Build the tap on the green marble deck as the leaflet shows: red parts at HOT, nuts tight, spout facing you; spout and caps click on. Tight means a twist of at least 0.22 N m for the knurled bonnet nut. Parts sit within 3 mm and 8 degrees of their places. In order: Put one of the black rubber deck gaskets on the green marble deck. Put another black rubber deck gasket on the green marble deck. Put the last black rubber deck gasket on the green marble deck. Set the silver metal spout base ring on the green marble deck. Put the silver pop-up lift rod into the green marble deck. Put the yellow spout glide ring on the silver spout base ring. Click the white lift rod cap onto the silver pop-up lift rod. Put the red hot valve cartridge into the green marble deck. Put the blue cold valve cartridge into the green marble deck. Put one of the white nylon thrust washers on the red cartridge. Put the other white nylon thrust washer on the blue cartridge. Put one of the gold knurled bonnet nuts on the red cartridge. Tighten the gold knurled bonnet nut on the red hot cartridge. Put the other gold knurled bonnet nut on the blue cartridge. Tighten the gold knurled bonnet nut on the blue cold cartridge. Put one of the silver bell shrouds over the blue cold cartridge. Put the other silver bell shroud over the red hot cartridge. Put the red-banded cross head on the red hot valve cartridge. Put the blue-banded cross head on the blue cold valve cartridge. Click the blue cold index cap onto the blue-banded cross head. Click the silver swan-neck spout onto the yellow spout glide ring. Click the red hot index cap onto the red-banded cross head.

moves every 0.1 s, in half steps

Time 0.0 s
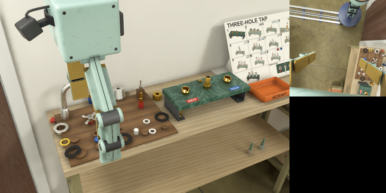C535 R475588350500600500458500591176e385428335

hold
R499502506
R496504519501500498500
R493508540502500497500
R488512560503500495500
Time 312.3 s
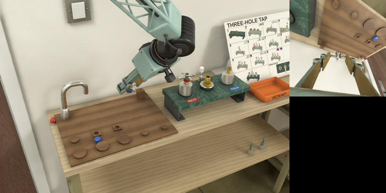C535 R488644477459577549423499436068e442505392

R577424522501554498500
R581432524501556498500
R586450527501556498500
R594466530501554498500
R602484532502554497500
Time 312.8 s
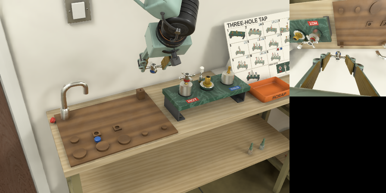C535 R511628484486577563402498480068e438493387

R606494532500556496500
R607500535500558496500
R609500536500558496500
R609500536500558493500
R605500534500556493500
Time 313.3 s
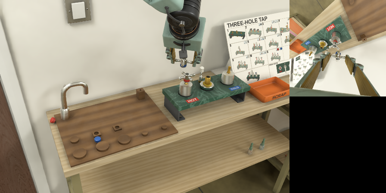C535 R539628492516577561404497529068e438499392

R593500531500550493500
R579498528500544493500
R569498524501538494500
R563498523501534494500
R558500520500530496500
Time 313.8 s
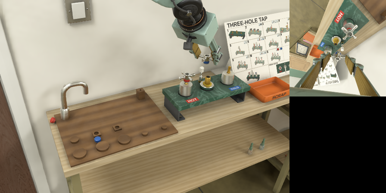C535 R559627498537578551420498560068e438508401

R552502521500530496500
R554502518500530496500
R554502518500530493500
R556506519499530495500
R557508522500530496500
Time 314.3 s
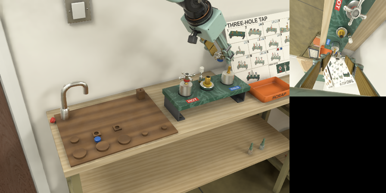C535 R574628504550578538441499580068e440524409

R554516518500530496500
R549524515500528493500
R533522510501522491500
R518520506
R506510501
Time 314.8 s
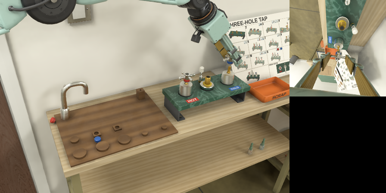C535 R584632507557578527458499591068e441546416

hold
hold
hold
R498502499
hold
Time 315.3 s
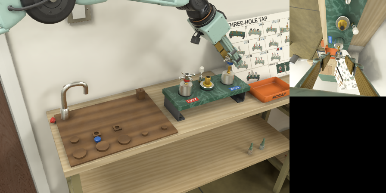C535 R584633507558577527458500591068e441546416

R500506500500498500500
R500508500
R500514500500498500500
R500512500
R500508500
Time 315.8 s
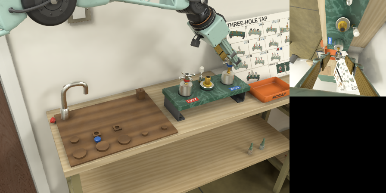C535 R584636507558577528457500590068e442547416

R498504499
R498502499
hold
hold
R500508500
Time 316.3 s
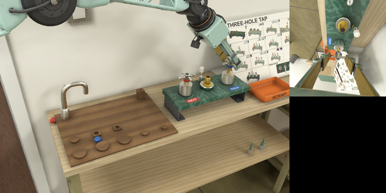C535 R584636507558577528457500590068e442547416

R500514500
R500518500
R498512499
R498506499
R497506501
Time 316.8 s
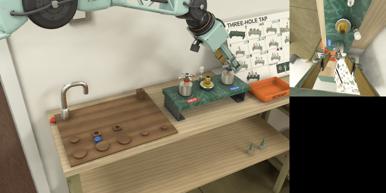C535 R584640507558576528457500590068e442549416

hold
hold
R500504500500500500517
hold
hold
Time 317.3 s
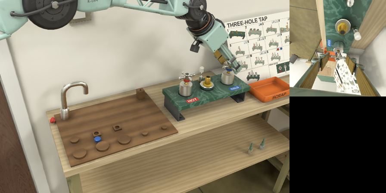C535 R584640507558576528457500590082e442549416

hold
R497496498
R493492496
R481478489498502503500
R467466481498504508500
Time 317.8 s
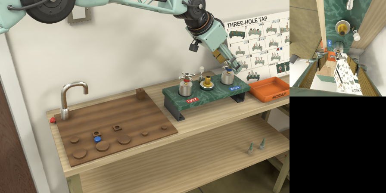C535 R583639506558577527457500590086e441543416

R450458471495510513500
R435456457490516522500
R421464449488520528460
R415474443488522532460
R410486440489524535460
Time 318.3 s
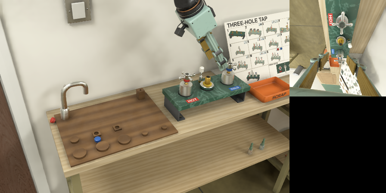C535 R565629494548586516470499595074e435519414

R408498439488524537463
R406500438489524538500
R407502441491524539500
R406502438491524539500
R408500439494522538500
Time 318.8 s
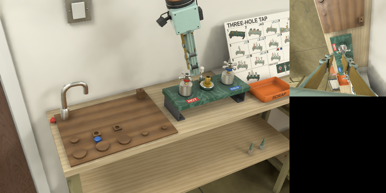C535 R540628478523597503492499600037e431506410

R406500438497522537500
R408502439498524538500
R407506441498524538500
R411512443500522539500
R412524441503522539500
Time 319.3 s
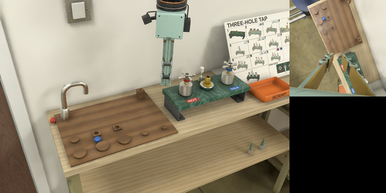C535 R515629462496600502513499599037e430495401

R417538444504522540500
R419548448505522538500
R421554449508522537500
R419556448509524536500
R421556449512524535500
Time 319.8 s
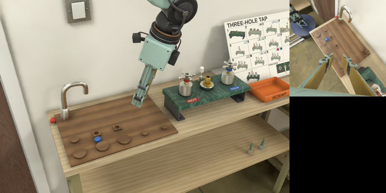C535 R496640449471595511532499595037e436494391

R423558450514522536500
R423558450515522534500
R424556451514522531500
R426554456515520530500
R436552467514516524500
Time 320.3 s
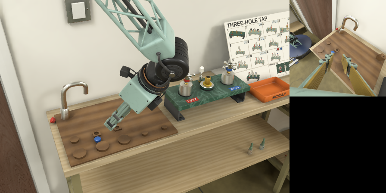C535 R473657435450581531553500585037e445498378

R449546480510512518500
R466532491506508510500
R481522501
R491512504501500503500
R496504502
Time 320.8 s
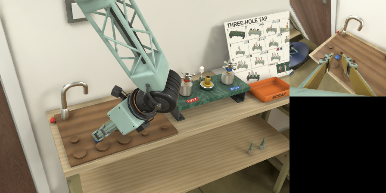C535 R464665432446574539558500581037e449504375

hold
hold
hold
R496506502
R490512506
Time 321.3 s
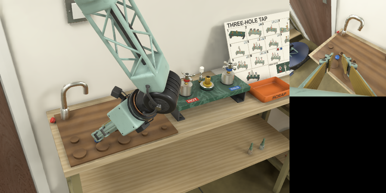C535 R464665433446574539558500581037e449504376

R484522511
R480526514
R481526512
R485520510
R491512507
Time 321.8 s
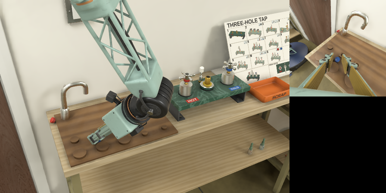C535 R459671436445574539558500581037e449507379

hold
R499500502
R499500502500500500474
hold
hold
